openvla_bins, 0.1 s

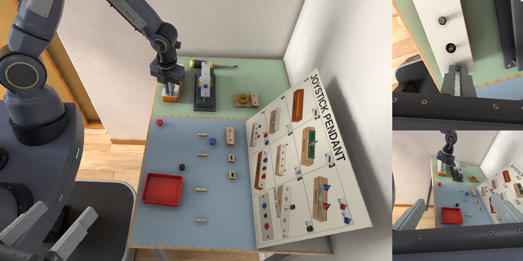R -214 132 395, 35 -54 77, 90 -5 -44, 110. L -98 -145 918, -1 58 82, 90 37 -24, 7. Base. Camera 1524, 1 -57 -82

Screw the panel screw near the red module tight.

128 128 128 128 128 128 255 128 128 128 128 152 162 1 128 128 128
